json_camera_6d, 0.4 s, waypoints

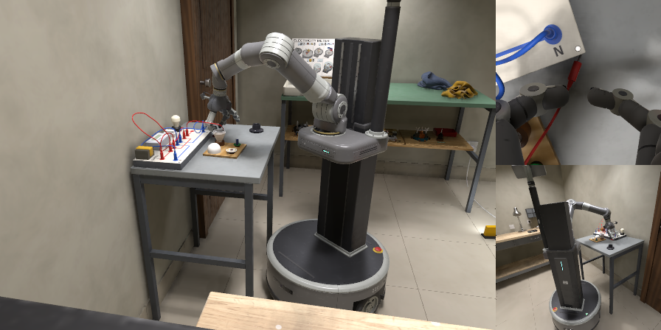R -144 -174 1800, -10 83 54, 55 -41 73, 19, tips 0 -22 158, 30 122 160, 0 20 160, -30 124 157. Base. Camera 1396, -1 -92 -39
{"arm": {"position": [-0.144, -0.174, 1.800], "rotation": [-0.829, -0.372, 0.418, 0.551, -0.409, 0.728], "gripper": 0.019, "thumb": [0.000, -0.022, 0.158], "index": [0.030, 0.122, 0.160], "middle": [0.000, 0.020, 0.160], "ring": [-0.030, 0.124, 0.157]}, "base": [0.000, 0.000, 0.000]}

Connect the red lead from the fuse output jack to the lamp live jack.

{"arm": {"position": [-0.148, -0.170, 1.803], "rotation": [-0.740, -0.509, 0.439, 0.645, -0.353, 0.678], "gripper": 0.018, "thumb": [0.000, -0.022, 0.158], "index": [0.030, 0.124, 0.157], "middle": [0.000, 0.019, 0.160], "ring": [-0.030, 0.124, 0.157]}, "base": [0.001, 0.000, 0.001]}
